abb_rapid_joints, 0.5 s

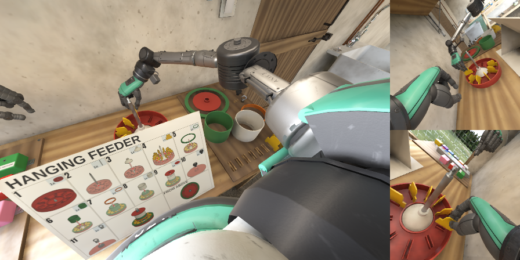R joints 88 21 -102 51 138 -58 -75, 593 -43 104, 1 11 -99, 5 99 11, 0, tips 16 39 124, 25 53 126, 8 53 126, -10 43 56, -22 42 51. L joints 79 53 -68 69 131 -75 -71, 558 230 240, 6 -34 -94, -16 93 -34, 5, tips 15 -33 125, 16 -61 126, 6 -44 75, -10 -40 66, -22 -39 60. Torso joints 320. Base. Head -31 50. Camera 89 -40 518, 50 -33 -80, -52 -85 3
T_ROB_R: MoveAbsJ [88.1,21.1,-101.7,50.5,137.8,-58.1,-75.2], vmax, fine, tool0;
T_ROB_R: g_MoveTo 0.0;
T_ROB_R: Set_thumb [15.9,39.4,124.2];
T_ROB_R: Set_index [24.8,52.8,126.0];
T_ROB_R: Set_middle [8.3,52.7,125.5];
T_ROB_R: Set_ring [-9.8,43.0,55.9];
T_ROB_R: Set_little [-21.9,42.0,50.6];
T_ROB_L: MoveAbsJ [79.1,53.5,-68.2,68.6,131.5,-74.7,-71.5], vmax, fine, tool0;
T_ROB_L: g_MoveTo 4.7;
T_ROB_L: Set_thumb [14.6,-32.8,124.6];
T_ROB_L: Set_index [15.6,-61.2,125.6];
T_ROB_L: Set_middle [5.8,-43.7,74.6];
T_ROB_L: Set_ring [-10.0,-40.1,66.3];
T_ROB_L: Set_little [-21.6,-39.0,59.9];
Set_torso [319.8];
Set_base [0.0,0.0,0.0];
Set_head [-31.4,50.3];

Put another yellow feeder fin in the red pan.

T_ROB_R: MoveAbsJ [84.2,19.7,-100.6,48.3,136.3,-55.7,-78.3], vmax, fine, tool0;
T_ROB_R: Set_thumb [17.9,61.2,115.1];
T_ROB_R: Set_index [21.1,41.4,121.0];
T_ROB_R: Set_middle [5.5,41.2,119.1];
T_ROB_R: Set_ring [-10.0,42.4,55.8];
T_ROB_R: Set_little [-21.6,42.0,50.5];
T_ROB_L: MoveAbsJ [79.2,53.5,-68.2,68.8,131.4,-74.7,-71.4], vmax, fine, tool0;
T_ROB_L: g_MoveTo 4.4;
T_ROB_L: Set_thumb [14.7,-32.9,124.4];
T_ROB_L: Set_index [15.4,-61.7,125.6];
T_ROB_L: Set_middle [5.7,-43.6,74.1];
T_ROB_L: Set_ring [-9.8,-40.3,65.9];
T_ROB_L: Set_little [-21.5,-39.0,59.9];
Set_base [0.1,0.1,0.0];
